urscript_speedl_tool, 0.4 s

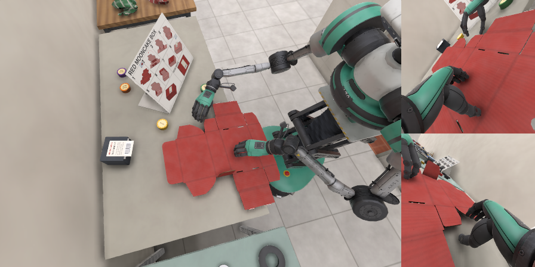R -15 826 461, -25 83 -51, -38 -56 -74, 50, tips 16 15 124, 21 80 125, 4 81 125, -12 81 122, -28 83 109. L 194 841 277, -16 99 -4, 95 14 -26, 84, tips 16 3 125, 21 -97 125, 4 -96 125, -12 -97 122, -28 -97 106. Base. Camera 1639, -3 91 41, 100 3 0

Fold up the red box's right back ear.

speedl(in_tool([0.035, 0.055, 0.031, 0.00, 0.00, 0.00]), a=5) # right
rq_move(113) # right
set_thumb([-0.003, -0.003, 0.000]) # right
set_index([0.000, 0.000, 0.000]) # right
set_middle([0.000, 0.000, 0.000]) # right
set_ring([0.000, 0.000, 0.000]) # right
set_little([0.000, 0.000, 0.000]) # right
speedl(in_tool([0.002, 0.008, 0.004, 0.16, -0.08, -0.01]), a=5) # left
rq_move(28) # left
set_thumb([-0.001, 0.001, -0.003]) # left
set_index([0.000, 0.000, 0.000]) # left
set_middle([0.000, -0.002, 0.000]) # left
set_ring([0.000, 0.000, 0.000]) # left
set_little([0.000, 0.000, 0.000]) # left
set_base([0.000, 0.000, 0.000])
